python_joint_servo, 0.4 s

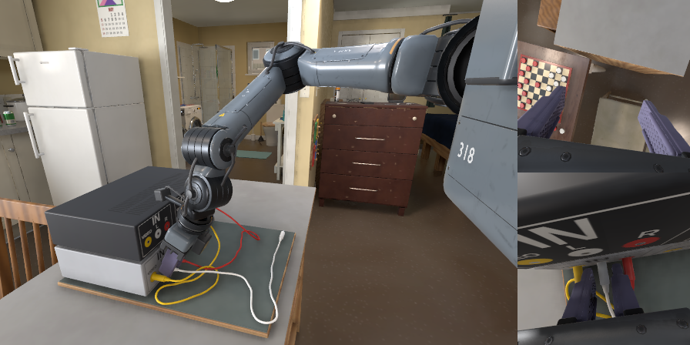R joints 96 32 -123 106 -50 -30 -21, 538 -163 56, 48 1 -88, 0 -100 -1, 23. L joints 146 -4 127 95 71 37 -75, 510 403 404, 25 -23 -94, -97 -7 -23, 94. Torso joints 584. Base. Camera 228 250 428, 25 -91 -32, -96 -27 0
right.servo_j([1.673, 0.561, -2.148, 1.856, -0.867, -0.525, -0.366])
right.gripper.move(0.023)
left.servo_j([2.550, -0.075, 2.208, 1.651, 1.235, 0.652, -1.302])
left.gripper.move(0.094)
torso.move(0.584)
base.move(0.000, 0.000, 0.000)

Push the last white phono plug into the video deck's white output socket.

right.servo_j([1.692, 0.566, -2.130, 1.885, -0.918, -0.522, -0.310])
